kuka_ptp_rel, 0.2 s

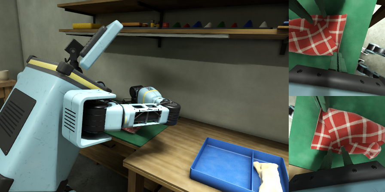R joints 116 23 -83 101 82 -92 -61, 501 -57 39, 5 4 -100, 66 75 6, 29. L joints 117 29 -92 129 68 -77 22, 405 24 22, 22 -26 -94, -97 -20 -17, 2. Torso joints 323. Base. Camera -281 -788 513, 73 63 -27, 66 -75 5

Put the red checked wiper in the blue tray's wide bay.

R: PTP_REL {A1 -0.45, A2 -0.13, A3 -0.33, A4 -0.12, A5 -0.50, A6 0.41, A7 0.02}
L: GRIP(0.0)
